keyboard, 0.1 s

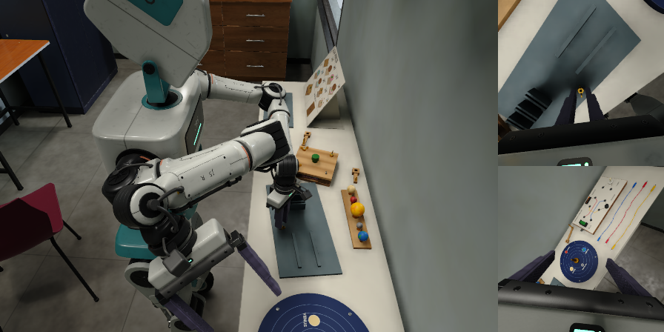R -17 583 283, 54 82 -19, -82 45 -36, 128. L 105 941 767, 0 100 0, -60 0 -80, 23. Base. Camera 986, 0 67 75, 100 1 0

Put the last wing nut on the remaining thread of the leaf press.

L> f7
